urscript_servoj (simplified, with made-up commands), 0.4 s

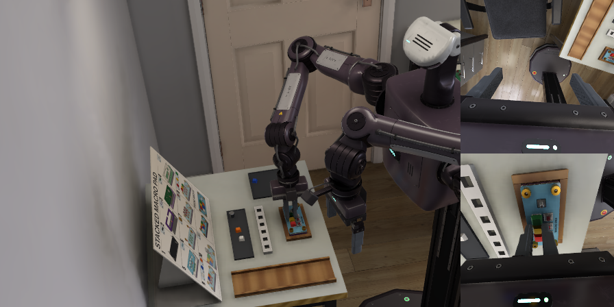R joints 79 73 -109 121 -57 -12 55, 351 -254 52, 4 17 -99, -97 22 0, 13. L joints 161 35 -130 112 -81 52 151, 403 192 442, 0 0 -100, 0 -100 0, 110. Torso joints 774. Base. Camera 877 1077 1532, -20 -74 -65, -94 33 -9
right: servoj([1.3753, 1.2677, -1.8974, 2.1044, -0.9983, -0.2112, 0.9675])
right: rq_move(224)
left: servoj([2.8058, 0.6126, -2.2696, 1.9538, -1.4051, 0.9133, 2.6294])
left: rq_move(0)
set_torso([0.774])
set_base([0.000, 0.000, 0.0000])

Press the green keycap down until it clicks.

right: servoj([1.3700, 1.2666, -1.8999, 2.1005, -0.9916, -0.2138, 0.9628])
